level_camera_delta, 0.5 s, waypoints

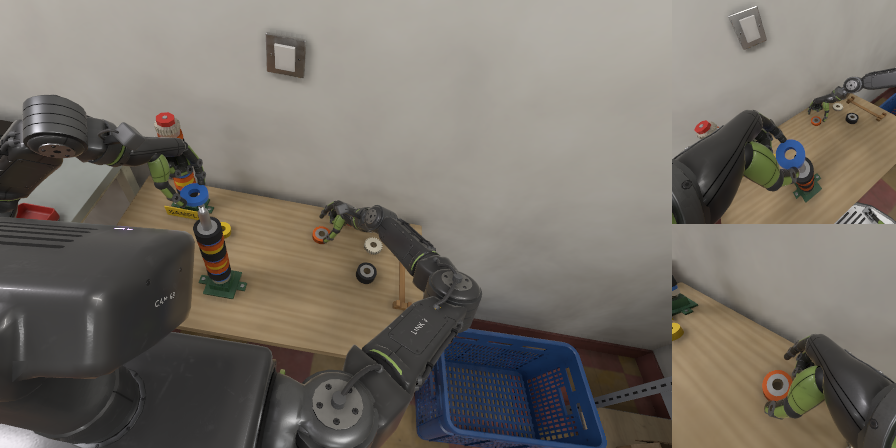R 71 820 610, -50 86 -7, -15 0 99, 49, tips 15 3 124, 15 91 126, 6 43 74, -10 40 66, -21 39 60. L -206 505 438, 36 92 -15, -37 0 -93, 27, tips 15 -17 124, 15 -73 125, 7 -45 62, -10 -43 56, -22 -42 51. Base. Camera 868, 10 79 60, 99 -13 0

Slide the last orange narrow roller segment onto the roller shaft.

R500500500500500500501t500501500i500501500m500501499r500500500l500500499 L508504494500500500485t502485497i501514497m500501501r500500500l500500500 B500500500
